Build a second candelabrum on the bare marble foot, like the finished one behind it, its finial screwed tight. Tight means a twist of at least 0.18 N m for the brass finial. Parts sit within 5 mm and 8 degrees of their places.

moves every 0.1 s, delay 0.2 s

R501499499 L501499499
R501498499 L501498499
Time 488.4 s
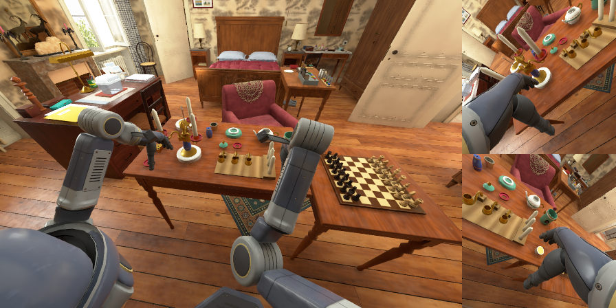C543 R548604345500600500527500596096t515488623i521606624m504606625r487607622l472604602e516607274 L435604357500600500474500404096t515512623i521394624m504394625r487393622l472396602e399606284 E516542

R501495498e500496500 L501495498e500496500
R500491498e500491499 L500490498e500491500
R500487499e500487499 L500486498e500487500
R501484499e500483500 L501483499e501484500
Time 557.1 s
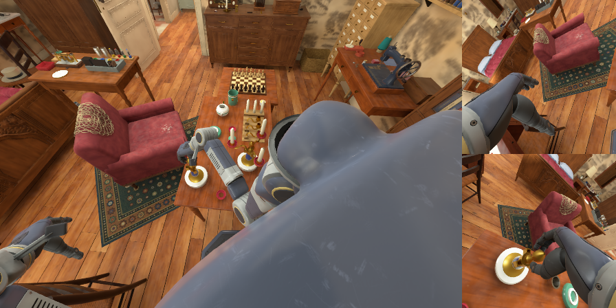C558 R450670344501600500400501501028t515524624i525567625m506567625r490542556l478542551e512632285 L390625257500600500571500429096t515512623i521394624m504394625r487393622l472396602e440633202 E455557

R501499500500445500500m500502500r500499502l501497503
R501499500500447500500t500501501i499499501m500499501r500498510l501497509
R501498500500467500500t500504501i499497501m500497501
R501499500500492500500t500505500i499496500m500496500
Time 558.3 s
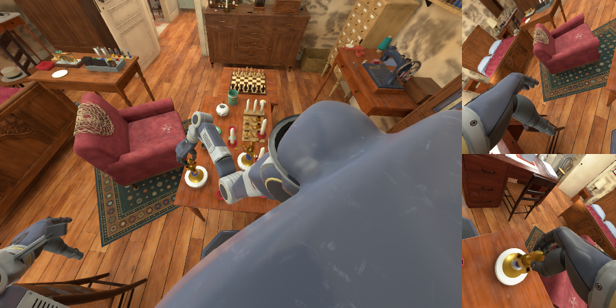C558 R450669344501600500405500468020t515528624i524563626m506565626r490540565l478539559e511631287 L391625256500600500571500429096t515512623i521394624m504394625r487393622l472396602e440633202 E455557

R501500499500550500500i499494498m500492497r500500497
R501499498500547500500r500500497l500500498e521503479
R501499498501545500500t502512497r500500497l500500498e511501483
R500499498501544500500e501500488
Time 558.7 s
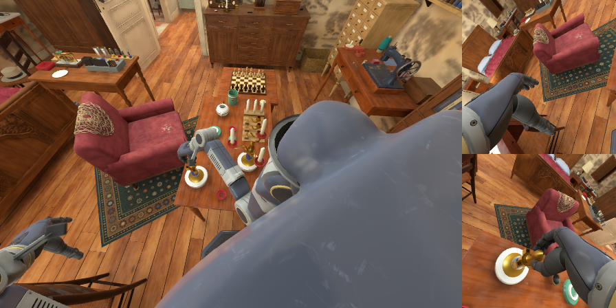C558 R450669344501600499410501544019t515530624i524563625m506566626r490540561l479540555e523635276 L391625257500600500571500429096t515512623i521394624m504394625r487393622l472396602e440633202 E455557

R500499499500545500500m500491497r500501497l500501498e487498488
R500499498500549499500
R500499498500552499500
R500499498500554499500r499501499l500501499e449487487
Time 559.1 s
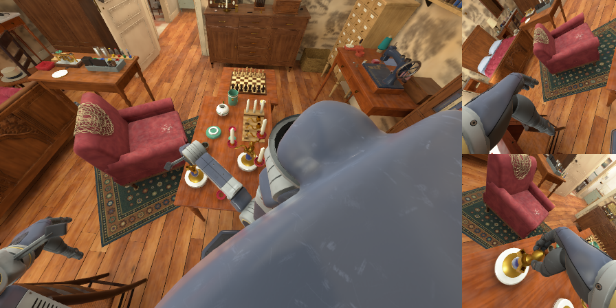C558 R450669344500600500458500591020t515530624i524563625m506565626r490541558l479541553e519634270 L390625257500600500571500429096t515512623i521394624m504394625r487393622l472396602e440633202 E455557

R501499498500555499500
R500499498500554500500
R500499498499554500500r500501499l500500499
R501499498499554499500
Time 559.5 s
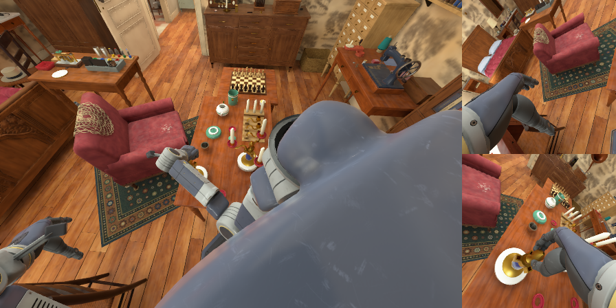C558 R450669344499600500538500592019t516530624i524563625m506565626r490542557l478542551e497626267 L391625257500600500571500429096t515512623i521394624m504394625r487393622l472396602e440633202 E455557

R500499498499552499500
R500498498499534499500
hold
hold
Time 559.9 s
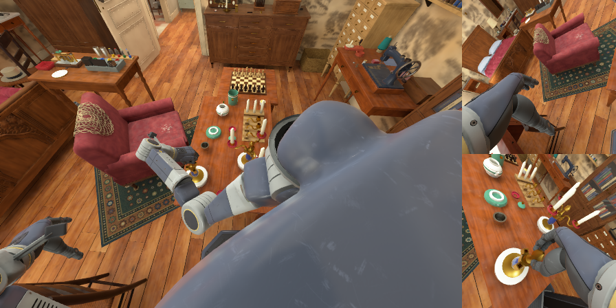C558 R450669344500600500592500540019t516530624i524564626m506565626r490542556l478542551e478614275 L391625256500600500571500429096t515512623i521394624m504394625r487393622l472396602e440633202 E455557

hold
R500499498500497501500t500509497i499494498m500493497
R500499498499491500500t500504499i499498499m500497499
R500499497499473500500t500499500i500501500m500501500e518515483
